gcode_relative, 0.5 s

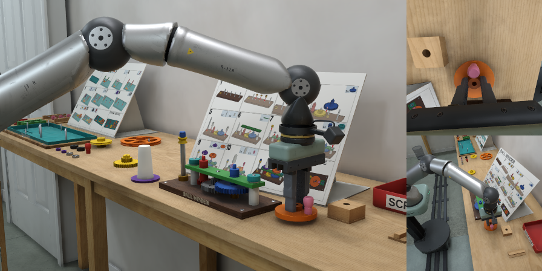R 597 -391 30, 0 0 -100, -100 -6 0, 23. Base. Camera -102 -1028 328, 59 79 -17, 80 -60 -1

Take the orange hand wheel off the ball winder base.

G91 G1 X-0.1 Y0.1 Z-7.5 A0.0 B0.0 C0.0 S0.5
